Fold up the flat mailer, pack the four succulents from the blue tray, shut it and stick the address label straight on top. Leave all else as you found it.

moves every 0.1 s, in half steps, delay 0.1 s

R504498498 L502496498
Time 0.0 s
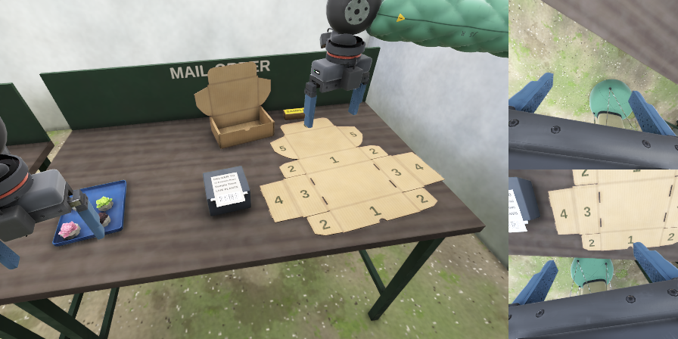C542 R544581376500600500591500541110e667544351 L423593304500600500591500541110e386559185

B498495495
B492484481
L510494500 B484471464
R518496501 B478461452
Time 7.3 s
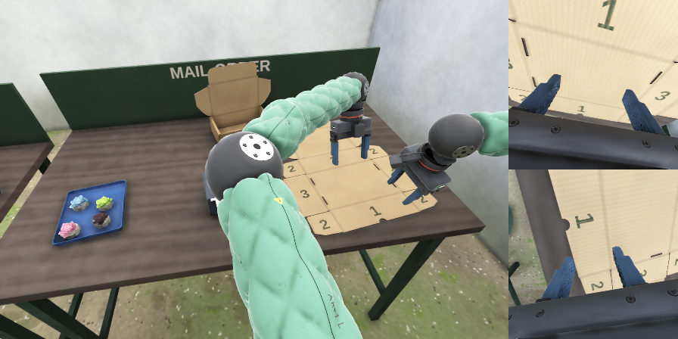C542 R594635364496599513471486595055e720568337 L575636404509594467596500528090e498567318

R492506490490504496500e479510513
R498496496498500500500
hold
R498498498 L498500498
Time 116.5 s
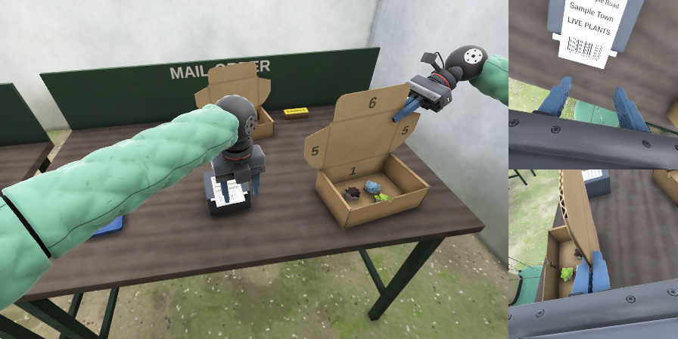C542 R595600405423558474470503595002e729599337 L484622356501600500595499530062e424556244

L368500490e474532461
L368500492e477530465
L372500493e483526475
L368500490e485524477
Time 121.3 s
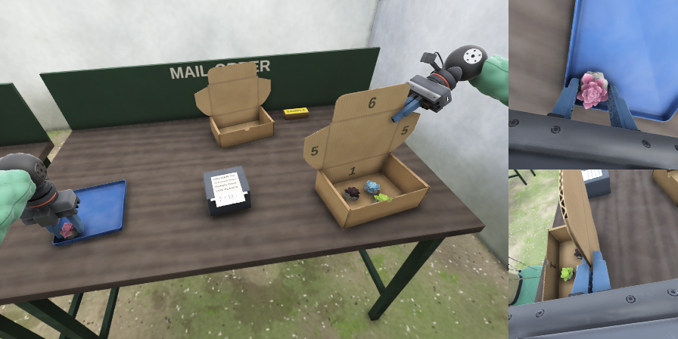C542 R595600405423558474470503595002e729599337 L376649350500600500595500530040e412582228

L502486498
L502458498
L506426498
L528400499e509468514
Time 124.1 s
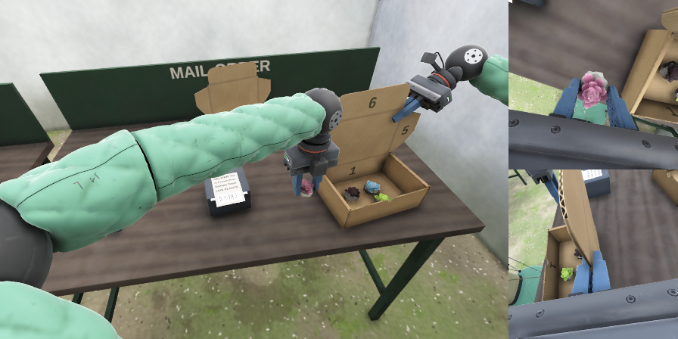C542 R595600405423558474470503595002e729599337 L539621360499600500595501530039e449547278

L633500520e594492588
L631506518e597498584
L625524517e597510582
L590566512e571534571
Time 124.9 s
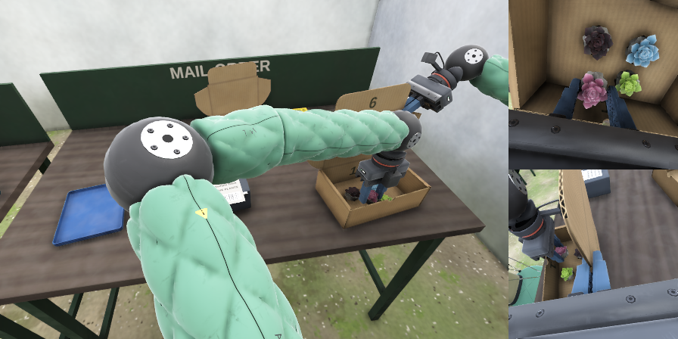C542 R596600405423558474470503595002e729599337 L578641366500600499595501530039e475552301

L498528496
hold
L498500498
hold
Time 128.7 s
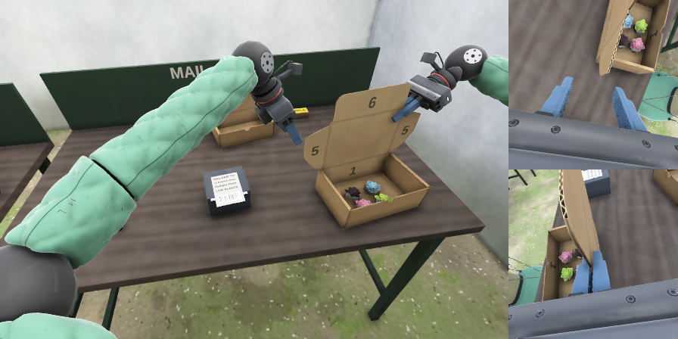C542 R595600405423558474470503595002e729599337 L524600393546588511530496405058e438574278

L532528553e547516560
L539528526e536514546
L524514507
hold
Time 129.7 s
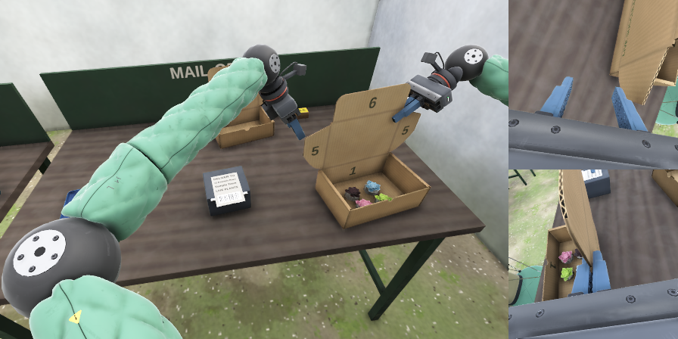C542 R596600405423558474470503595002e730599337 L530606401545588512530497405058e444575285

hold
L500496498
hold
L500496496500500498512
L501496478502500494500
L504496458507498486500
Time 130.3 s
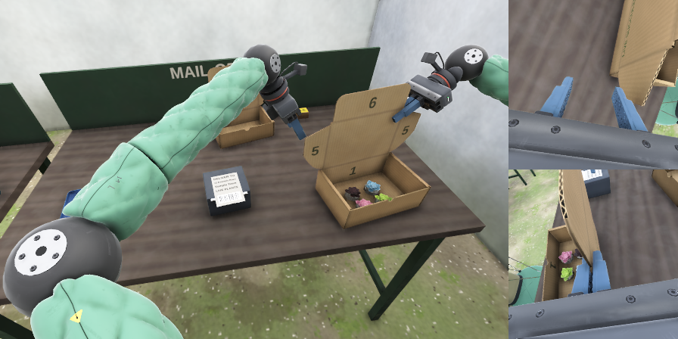C542 R596600405423558474470503595002e729599337 L531606401546588512530497405070e443576283

L514494449509498474500
L528494449512500464500e460554462
L544496460514500459500
L555496470514500457500
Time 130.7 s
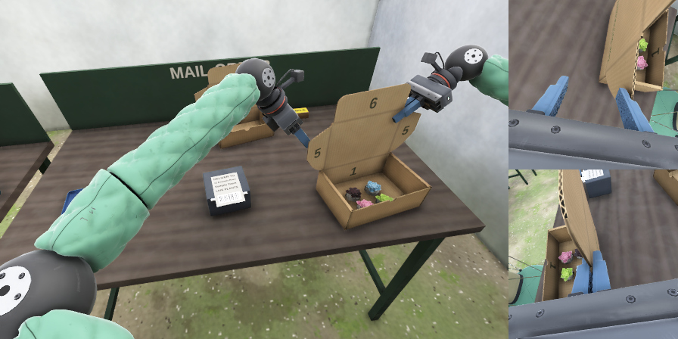C542 R596600405423558473468503595002e729599337 L535605391563576518531498405070e433585274

L567498487512500464500
L572498501507500474500e517542529
L574498513505500486500e532518545
L569498519e538506550
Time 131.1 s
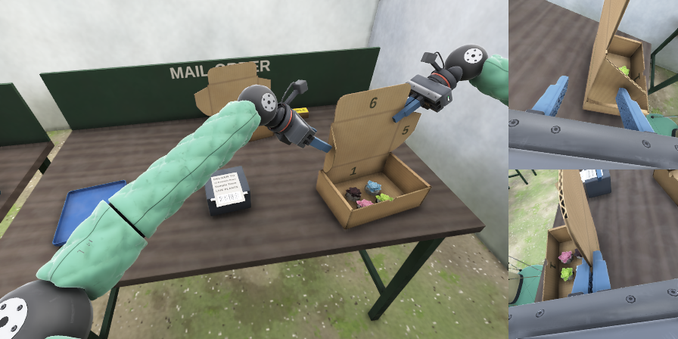C542 R596600405423558473469503595002e729599337 L548605389578558523530497405070e434593276

L548498512
L518496505500498500500
hold
hold
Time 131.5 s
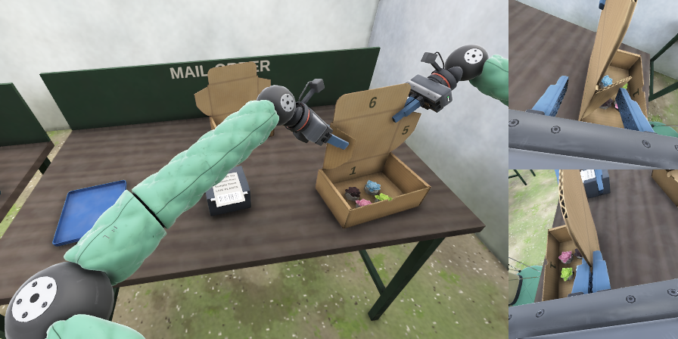C542 R596600405423558474470503595002e729599337 L556605392578557523530497405070e437593279

L500498498500500500460
L500498498500500500460
L500498498500500500460
L500496498500498500460
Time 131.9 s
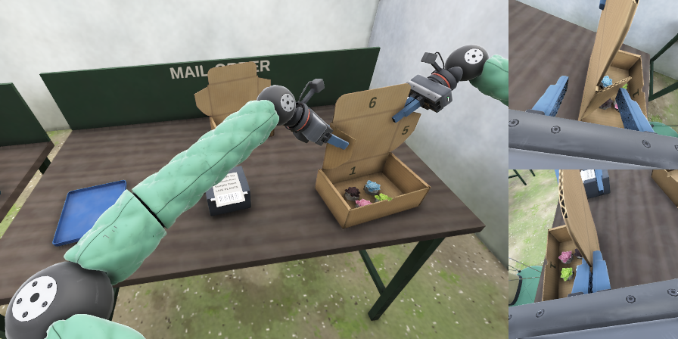C542 R596600405423558474470503595002e730599337 L556605392579557523530497405057e437593280

L500496500500498500460
L498496500502500500472
hold
L498498500500498500500
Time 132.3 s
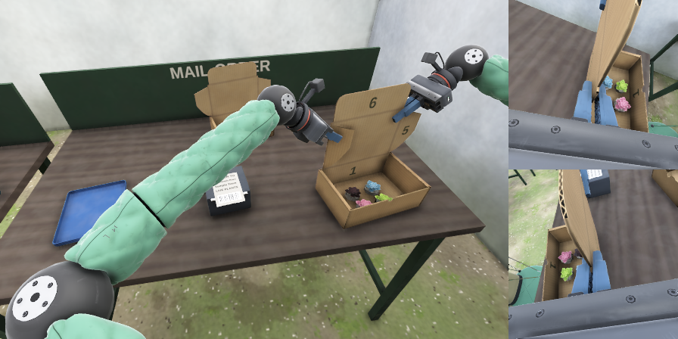C542 R596600405423558474470503595002e729599337 L556605392579557523530497405006e437593280

hold
hold
R500496496500500500540
R500496498500500500540
R500496498500500500536
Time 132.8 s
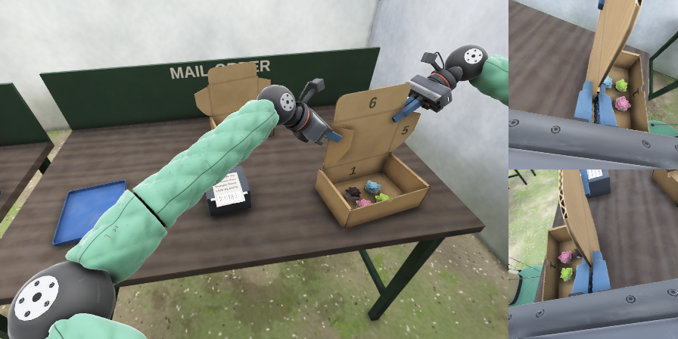C542 R596600405423558474469503595009e729599337 L556605392579557522529498404006e437593280

R500496498
hold
R506498498
R534504507
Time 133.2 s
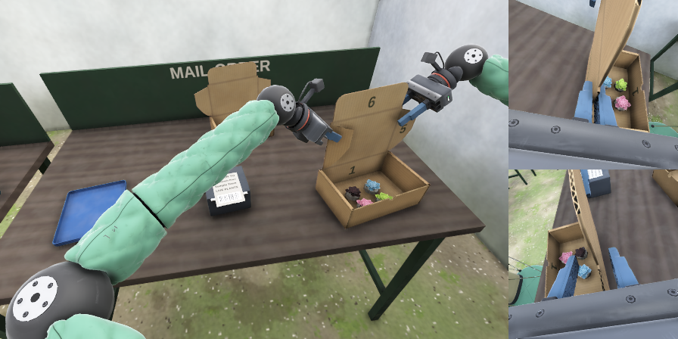C542 R596600405423558474469503595045e729599337 L556605392579557523530497405005e437593280

R565510515500500502500e520514489
R584514514e533514479
R584516502
R571516485
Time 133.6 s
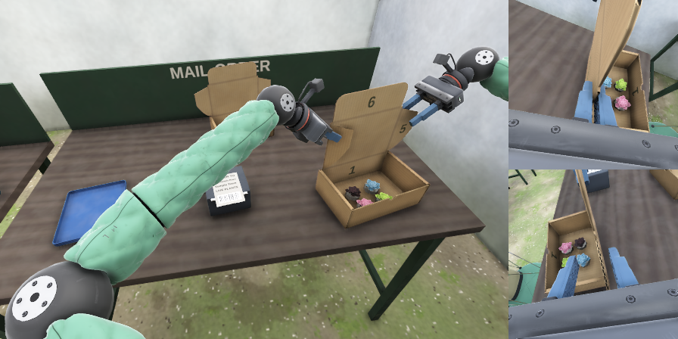C542 R607602408422557474470502595045e736601333 L556605392579557523530497405005e437593280

R549510470
R524502455
R502498448e519504485
R482496447e508496494
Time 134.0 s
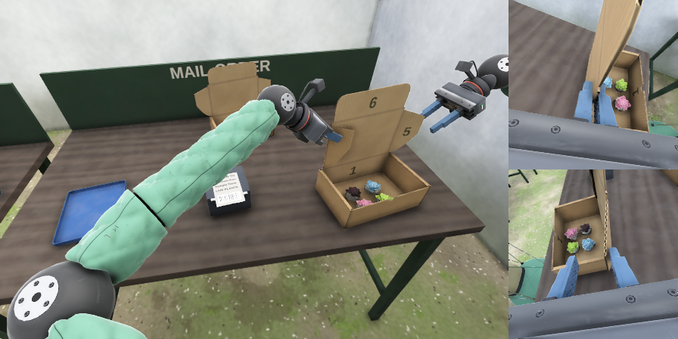C542 R619605402422557474470502595045e745603326 L556605392579557522529498404005e437593280

R468496451e496500504 Le508512510
R454496460e481508515
R449494470e475500521 L500498498502496500500
R467504475502498500500e484510511 L503498488512496503500e496494494
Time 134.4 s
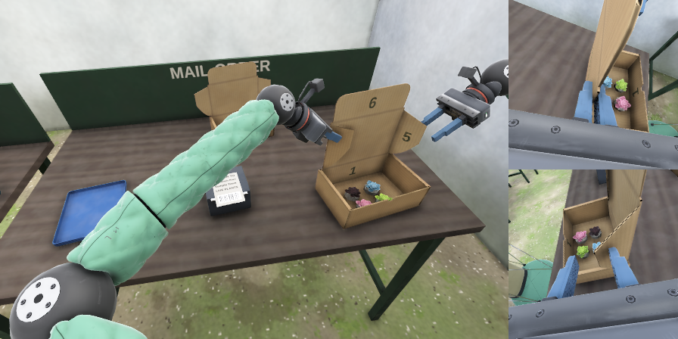C542 R613604393422557474470502595045e747602324 L556605392579558522529497404005e437594280

R491506476506498502500e496512504 L507498476522496507500e491488488
R507512470 L512502464534498511500e483492477
R512522460 L516506459543500514500e479496471
R512528456 L514510457547500516500e477500469
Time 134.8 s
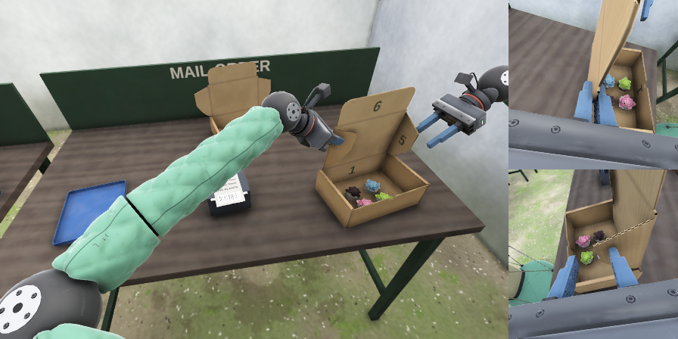C542 R610607388422557475469500595045e749603323 L557605388576557533531513406005e433591275

R510532458 L514516455549500518500e479496469
R510536460 L512520456549502516500
R510542464 L512524458549502516500
R509538470 L512528462545500516500
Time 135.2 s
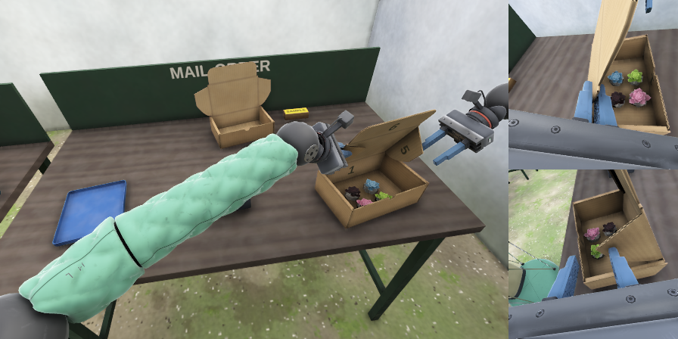C542 R613614379422557475469500595045e755607318 L560608379569549553527550418006e428590266

R507540472 L510530464543500516500
R503540478e504512494 L509528468541502514500
R503536484 L507526474536500512500
R501524488 L505518482526500507500
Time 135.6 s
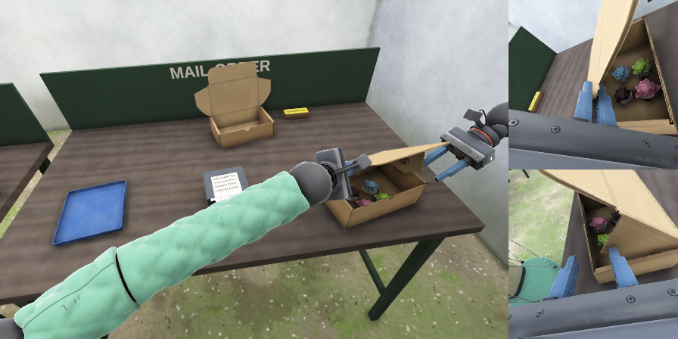C542 R615624373422557475469500595045e759610313 L563615371564536568518579442006e424600261

hold
hold
hold
R516470505500500500460
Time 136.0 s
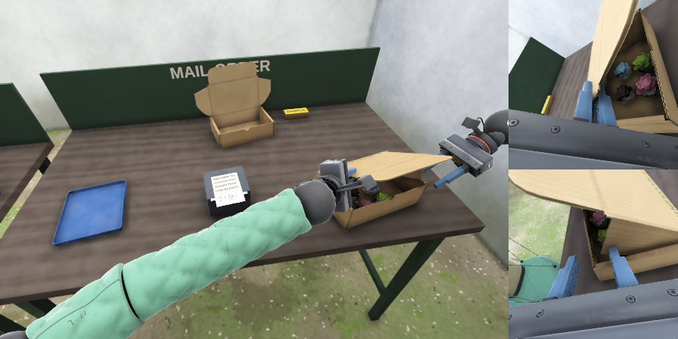C542 R615627372422557475469500595045e759610312 L563617370563532571516584448005e424603261

R532440509500500498460
R530404507502500494460e498464506
R512382499505500488500e481448521
R485376487509498478500e458440542
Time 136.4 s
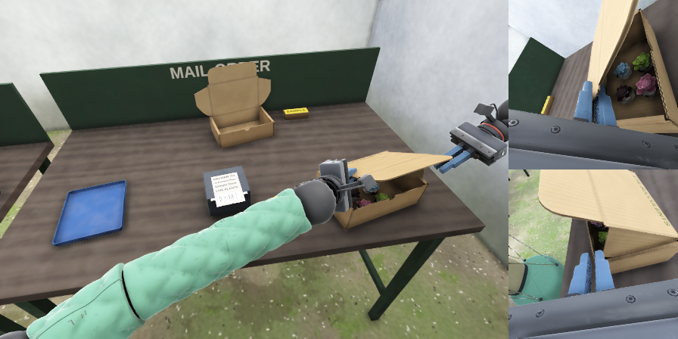C542 R620612374423559475469500595000e760603312 L563617370563532571516584448005e424603261

R455394476511496468500e437432559
R418436462512496464500e417432573
R388472453514498465500e399436580
R374496449514498465500e384440581
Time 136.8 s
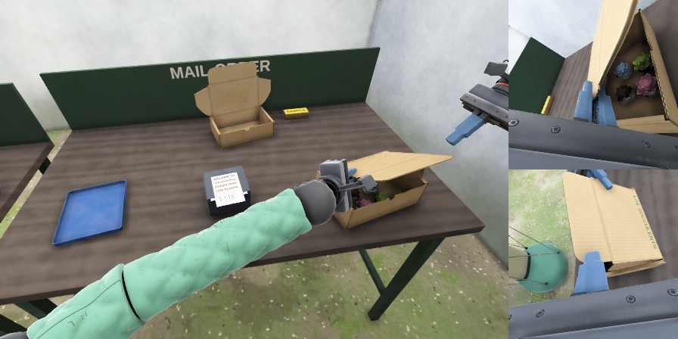C542 R608594369439577479467500594000e745588325 L563617370563532571516584448005e424603261

R374500449514496465500e371436579
R376498451514496465500e365430570
R384502453511498468500e363438560
R415520464507498480500e400470542
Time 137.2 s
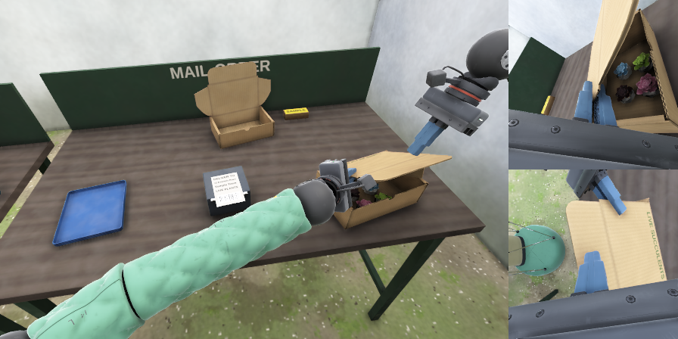C542 R581595358462592486465500594000e718573340 L563617370563532571516584448005e424603261

R453542476e449506524
R489556476
R509560470502500502500
R513560473510500504500
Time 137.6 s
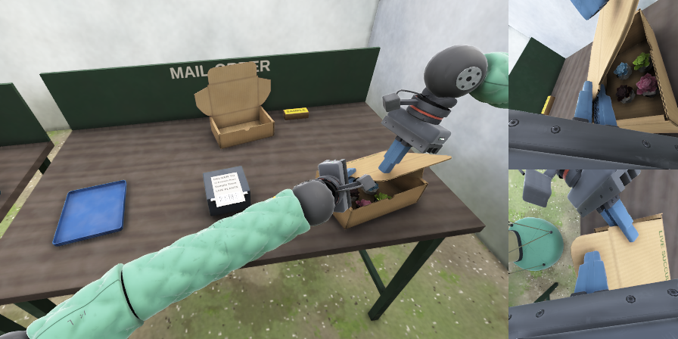C542 R572604353468594488464500593000e713575342 L563617370563532571516584448005e424603261

R509558478518500507500
R502554494528500511500e526526493
R495550512535500514500e524522493
R493542524535500514500e516524497
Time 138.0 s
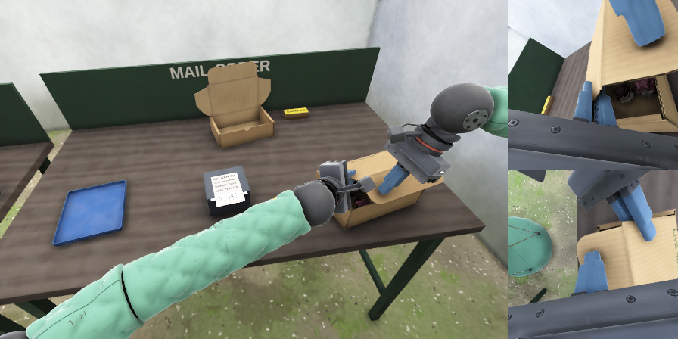C542 R573616351462592503465482592000e719579340 L563618370563532571515584448005e424603261

R491532530531500513500e510524498
R489522530528500511500
R491516526524500509500 L502494496502500496500
R495520516516500507500 L504502492512500501500
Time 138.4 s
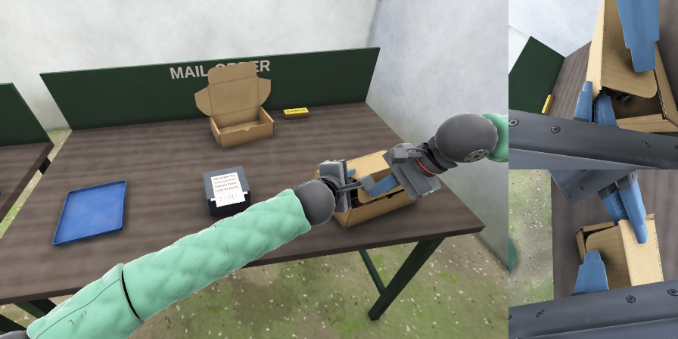C542 R570621356454586524467459585000e721582340 L563618370562532571516584448005e424604261

R500528504510500504500 L507512486520502505500
R504526494 L507518484524502507500
R505516488 L507518484522502507500
R507506486 L507518488520502507500
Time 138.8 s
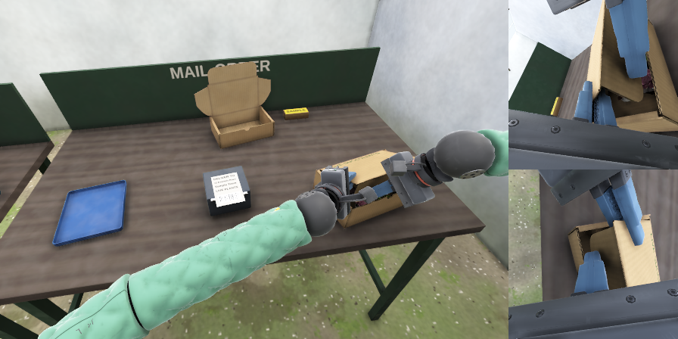C542 R570626357452583529468453582000e722585340 L563620369561526575512590459005e424611260

R509494484498500500500 L506516490518502507500
R515478479
R519460475 L504504494
R528436491494500498500 L502500496
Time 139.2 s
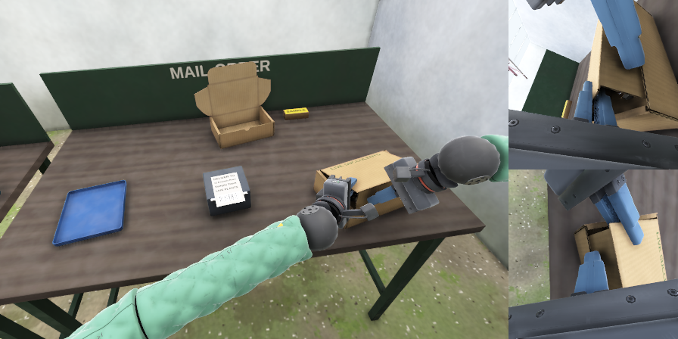C542 R573625353452583528468454583000e725584338 L564623368561520577508595470005e424619259

R537424516486500493500e519466485
R552442546478500491500
R567472567474500489500
R577488577470500489500
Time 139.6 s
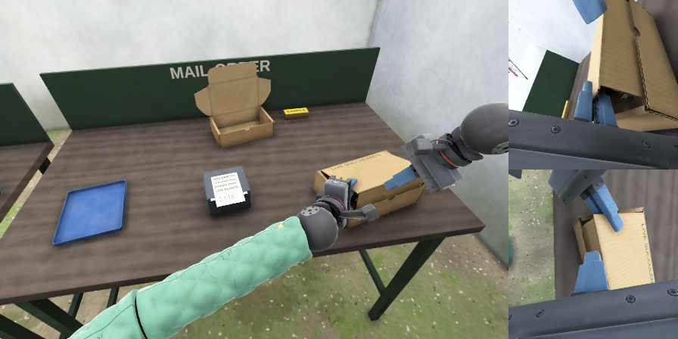C542 R582613358457588518466466588000e731580334 L564623367561519577508595470005e424619259

R577490575472500491500
R579492577472500489500e512512495
R571500571472500489500e500510502
R546524546476500489500e490516510
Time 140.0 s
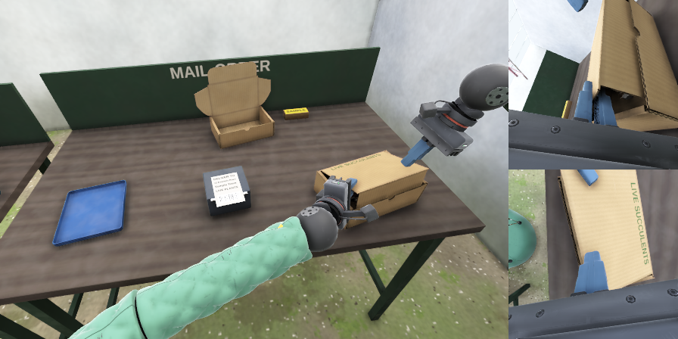C542 R596612373462593501464485592000e734582332 L564623367561519577508595470005e424619259

R521544519482502491500e485524513
R506532504490502496500e486516511
hold
R500498498
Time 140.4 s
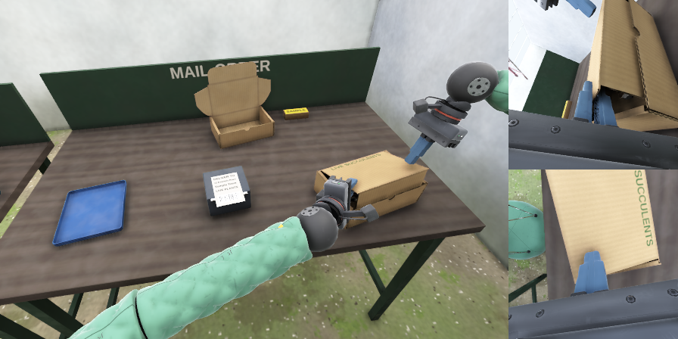C542 R603618380468594488465500594000e734584333 L564623367561519577508595470005e424619259

hold
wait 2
R498496496
R496496496
hold
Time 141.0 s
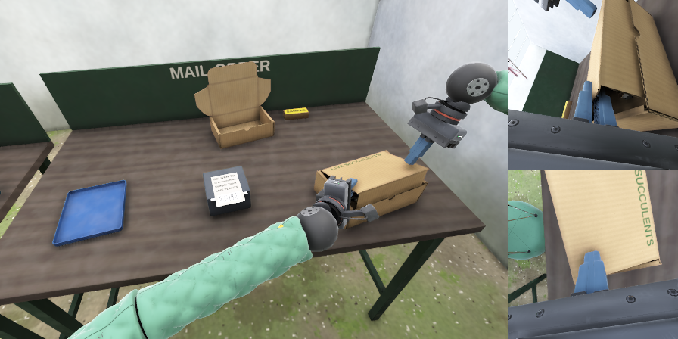C542 R603618380468594488465500594000e734584333 L564623367561519577508595470005e424619259

hold
hold
R502496496 L500498498500500500519
R502494494500498500500 L498498496
R502492492
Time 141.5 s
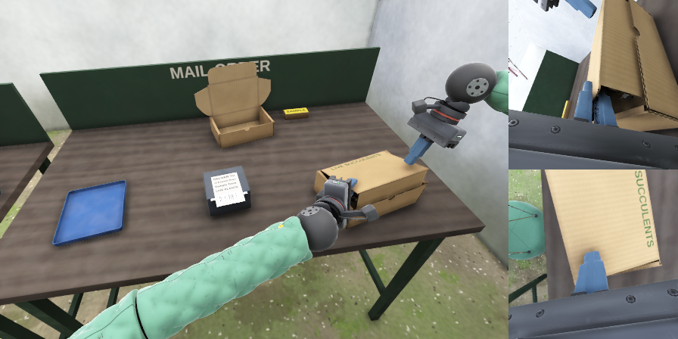C542 R602618380468594488465500594000e734584333 L564623367561520577508595470014e424619259

R502494490
R504494490
R504494492 L498494494
R504494492 L481490471
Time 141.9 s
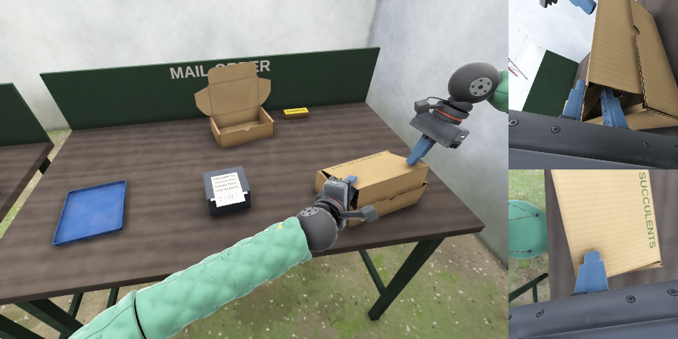C542 R603617378468594488464500593000e735584332 L564623367561520577508595470025e424619258

R502494492 L458484446
R502494490500498500500 L427480427
R502496492 L405480422500496500500e447460376
R502514492 L384486441496480506500
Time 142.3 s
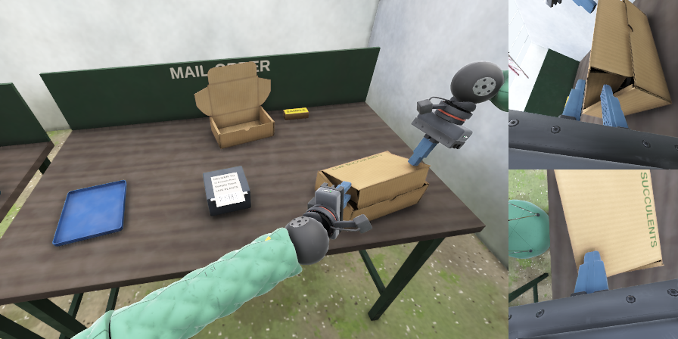C542 R604617377468594487463500593000e735584332 L555621358561520577508595470024e417616245

R502534492 L371492465491466512500
R504546492 L369498482489458516500
R504548494 L364498486489456516500
R504546494e500518502 L364498488489456516500
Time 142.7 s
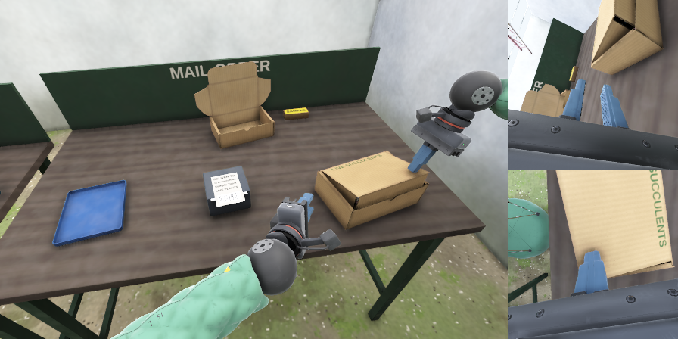C542 R604622375468594487463500593000e737587331 L529619348542527587508594467024e409608220

R502542496 L366500486487456515500
R502532496 L362502488487454517500
R502520498 L374506497489456516500e495488472
L411520520491462514500
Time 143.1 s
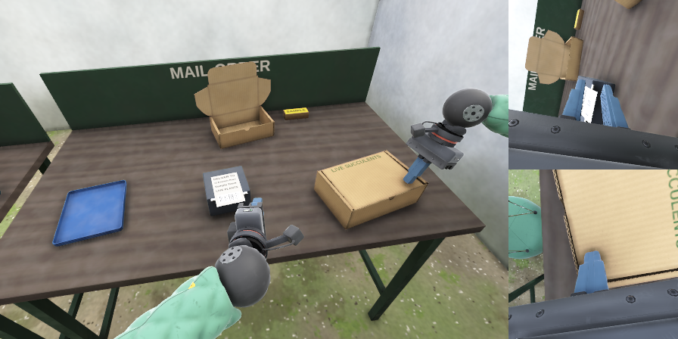C542 R604631375468594488463500593000e738590331 L496620346504538592509592461024e407604203

L450532540493470512500
L485526533496484506500
hold
hold
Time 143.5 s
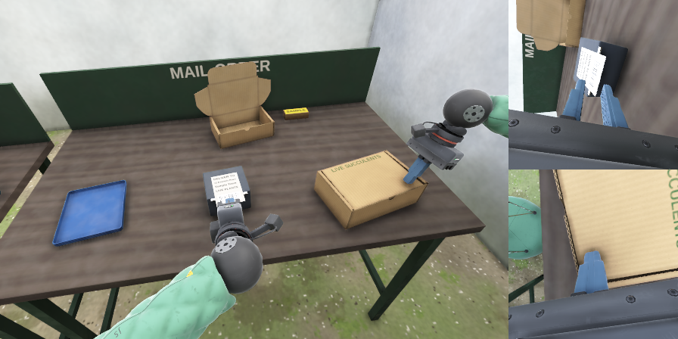C542 R604631375467594487463500593000e737590331 L485626351486542590511591459024e407605210

hold
hold
hold
L504496500
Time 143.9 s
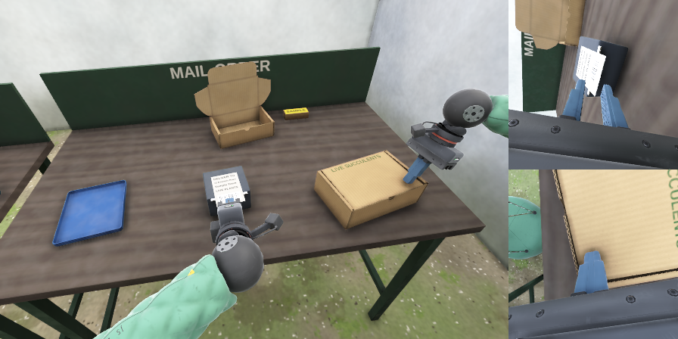C542 R604631375467594488463499593000e738590331 L486625351486542590511591459024e407605210

hold
L504496500
hold
hold
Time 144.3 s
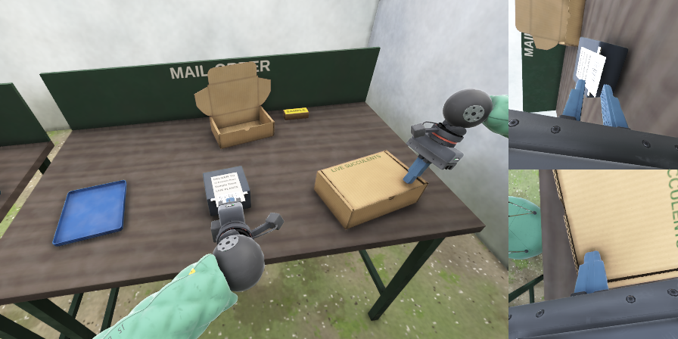C542 R604631375467594488463499593000e738590331 L486625351486542590511591459024e407605211

hold
R502486498 L499508512500500500516
R504456500 L495518524
R509426518496500500500 L495520530
R516418539492500500500e475472513 L495512530
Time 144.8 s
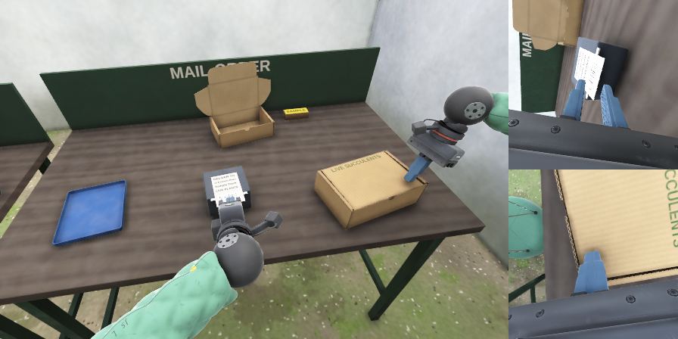C542 R604628375468594487463500593000e737589331 L485628354486542590511591459029e408606212

R525442565484500501500e469486519 L497508530
R532466585478502501500e459500526 L497508530
R532486583478502501500e459508526 L499502520
R525490563484500501500e461508524
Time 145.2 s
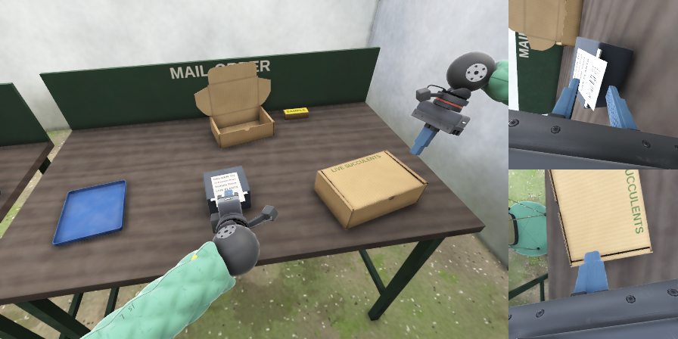C542 R609615389467592477464510593000e732586334 L484631361486542590511591459040e408607217

R515490533492500502500e473506517 L502490498
R506492508 L502492496
hold
hold
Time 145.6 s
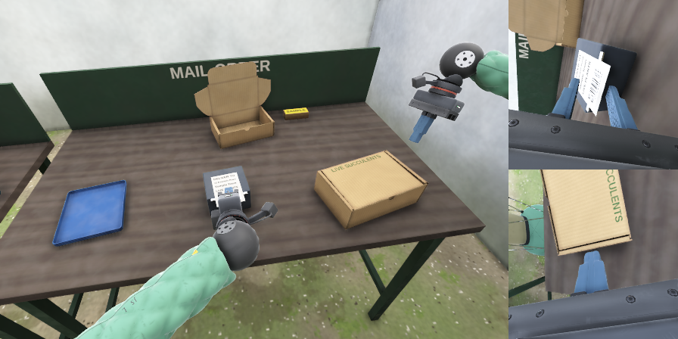C542 R612614398466589470463517591000e729586336 L484630362486542590511591459040e409607218

hold
hold
R502500498
R504500498 L500498496
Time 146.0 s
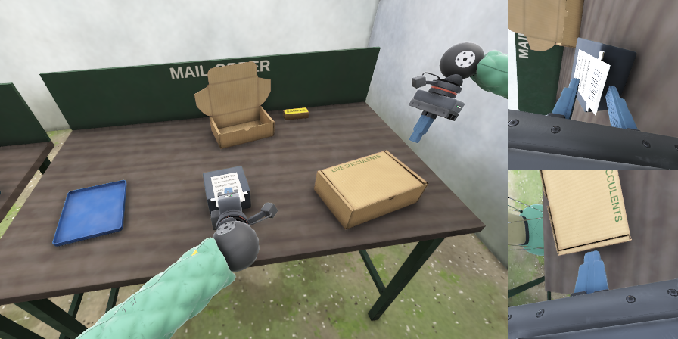C542 R612614398467589470463517591000e729586336 L484631362486542590511591459040e409607218

hold
hold
hold
L502496498500500502460
hold
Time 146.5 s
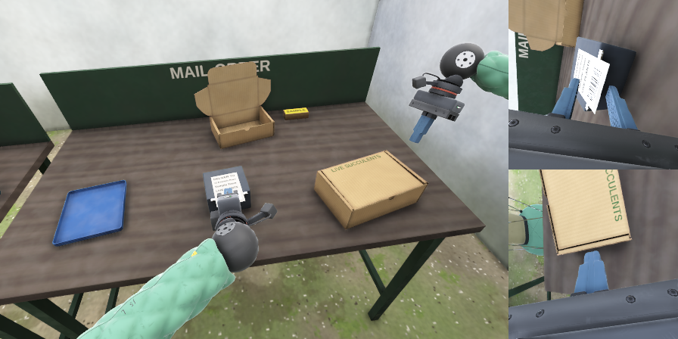C542 R613614398467589470464517592000e729586336 L483631362486542590510591459040e408607217

L502496498500500500500
hold
hold
hold
